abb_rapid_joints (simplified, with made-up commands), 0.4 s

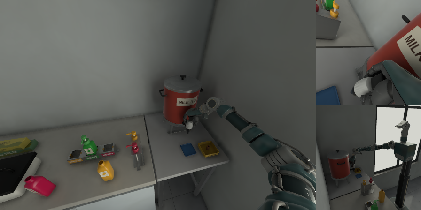R joints 39 63 -31 82 87 -65 -33, 572 -377 200, -1 0 -100, 81 59 -1, 33, tips 13 22 124, 24 71 126, 6 69 125, -10 40 61, -21 40 55. Torso joints 845. Base. Camera 138 -31 723, 78 -22 -59, -28 -96 0
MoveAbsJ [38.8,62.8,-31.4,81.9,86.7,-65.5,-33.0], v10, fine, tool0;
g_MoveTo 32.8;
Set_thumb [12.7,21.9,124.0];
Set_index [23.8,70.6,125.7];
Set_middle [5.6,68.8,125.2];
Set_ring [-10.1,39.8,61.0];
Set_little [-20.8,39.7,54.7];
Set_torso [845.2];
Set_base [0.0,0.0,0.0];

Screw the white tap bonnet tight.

MoveAbsJ [30.6,63.4,-27.5,98.3,51.8,-65.6,27.7], v200, fine, tool0;
g_MoveTo 18.1;
Set_thumb [18.0,44.3,118.1];
Set_index [22.0,56.9,122.1];
Set_middle [5.4,56.7,121.1];
Set_ring [-10.1,40.9,57.6];
Set_little [-20.9,39.8,52.1];
Set_base [0.0,0.2,0.0];
